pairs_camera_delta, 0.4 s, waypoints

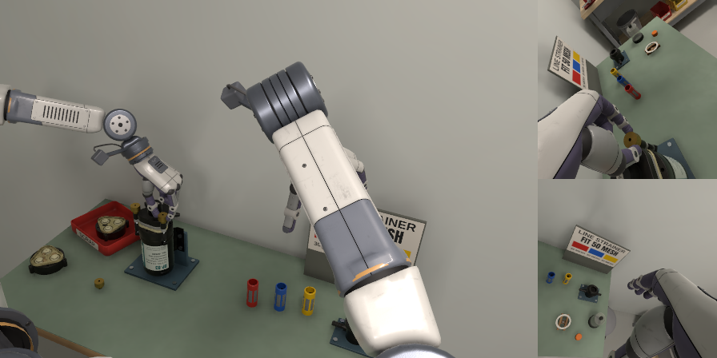R 67 42 717, -6 85 52, 67 -35 66, 96, tips 15 -12 123, 21 106 124, 4 106 125, -13 107 122, -28 104 102. L -243 81 1133, -7 86 51, -94 -23 26, 7, tips 16 -31 124, 15 -62 125, 6 -45 63, -10 -43 56, -22 -41 51. Camera 875, 6 -85 -52

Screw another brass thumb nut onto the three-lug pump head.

R: position x=+0 y=+0 z=+0 | L: position x=+0 y=+1 z=-1 rotation rx=-3.0 ry=+44.1 rz=+26.6 grip=-7 thumb thumb_x=+2 thumb_y=-18 thumb_z=-6 index index_x=+3 index_y=+17 index_z=-6 middle middle_x=+0 middle_y=+0 middle_z=+0 ring ring_x=+0 ring_y=+0 ring_z=+0 little little_x=+1 little_y=+1 little_z=+0
